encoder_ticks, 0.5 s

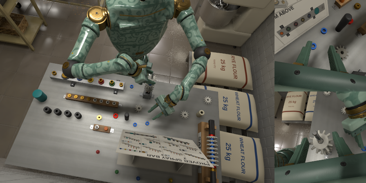R joints 84 40 -58 117 -109 83 -33, 463 -35 244, 9 70 -71, 99 -13 0, 55. L joints 83 15 -76 70 -104 60 -47, 620 -59 98, 17 -69 -71, -97 -24 0, 38. Torso joints 256. Base. Camera 850 -275 1029, -38 17 -91, 27 96 6
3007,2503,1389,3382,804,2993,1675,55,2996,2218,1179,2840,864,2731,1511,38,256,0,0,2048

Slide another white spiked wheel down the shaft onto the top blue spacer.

2942,2517,1363,3396,770,2939,1669,45,2971,2129,1182,2688,882,2698,1439,38,256,0,0,2048
